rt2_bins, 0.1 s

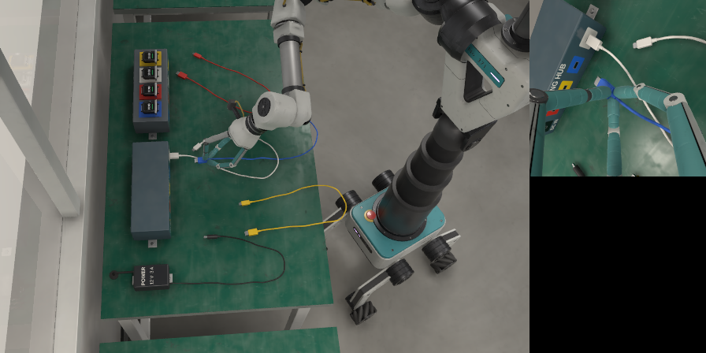R 583 -309 66, 50 -25 -83, -75 36 -56, 6, tips 0 -16 196, 5 -2 200, -6 -3 199. Base. Camera 941 398 1544, -28 -35 -89, -85 52 6

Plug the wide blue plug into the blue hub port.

0 137 127 123 127 126 128 226 128 128 128 128 128 128 128 128 128 128 128 128
